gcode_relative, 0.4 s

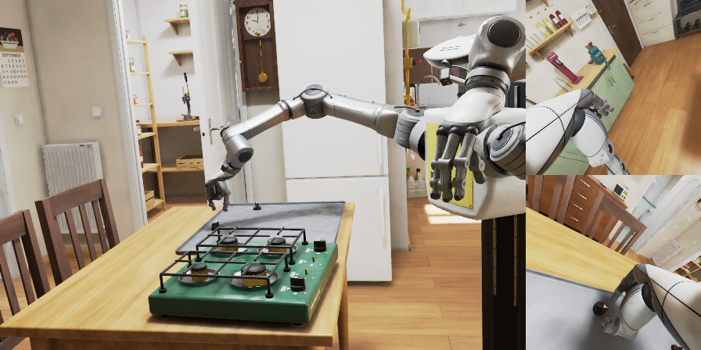R 680 -571 91, -2 0 -100, 66 -75 -1, 19, tips 15 26 134, 16 76 135, 7 47 80, -11 43 71. L 472 569 352, 0 -1 -100, -85 -53 0, 104, tips 9 10 133, 25 -112 135, 6 -113 135, -11 -113 131. Base. Camera 960 1299 539, -23 -96 -18, -97 25 -8

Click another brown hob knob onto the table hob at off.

T1 G91 G1 X7.8 Y-20.1 Z-28.2 A-0.2 B-0.1 C2.7 S19.4
